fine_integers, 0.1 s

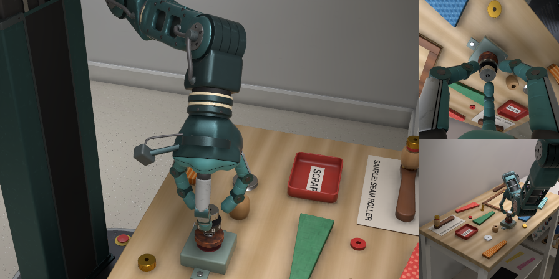R 483 -277 91, 0 1 -100, -37 93 1, 39, tips 0 -28 153, 25 14 152, -24 14 152. Base. Camera 853 -910 707, -42 72 -56, 86 51 0
48290,-27710,9094,-5919,30849,153,3920,0,-2751,15253,2461,1421,15245,-2404,1388,15205,0,0,0

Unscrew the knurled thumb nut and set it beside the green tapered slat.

48435,-27772,9107,2508,31314,246,3962,0,-2808,15206,2510,1424,15259,-2440,1434,15219,7,0,3
